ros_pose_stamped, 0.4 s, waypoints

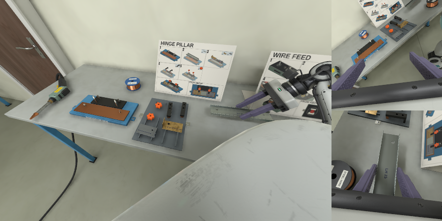R 248 -530 934, 38 45 -81, 76 -65 0, 58. L 352 287 1140, 34 -75 -57, -94 -25 -24, 128. Base. Head -31 48. Camera 137 -42 1327, 57 -35 -74, -52 -85 0
right_pose: {position: {x: 0.2484, y: -0.5295, z: 0.9336}, orientation: {x: -0.864, y: -0.397, z: -0.282, w: 0.130}}
right_gripper: {position: 0.0576}
left_pose: {position: {x: 0.3524, y: 0.2870, z: 1.1396}, orientation: {x: 0.668, y: -0.582, z: 0.423, w: 0.190}}
left_gripper: {position: 0.1280}
base: {forward: 0.0000, left: 0.0000, turn_left: 0.000}
head: {pan: -0.546, tilt: 0.838}

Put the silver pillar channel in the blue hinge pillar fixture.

right_pose: {position: {x: 0.2932, y: -0.4710, z: 0.9689}, orientation: {x: -0.863, y: -0.399, z: -0.282, w: 0.128}}
right_gripper: {position: 0.0477}
left_pose: {position: {x: 0.3525, y: 0.2873, z: 1.1391}, orientation: {x: 0.668, y: -0.582, z: 0.423, w: 0.190}}
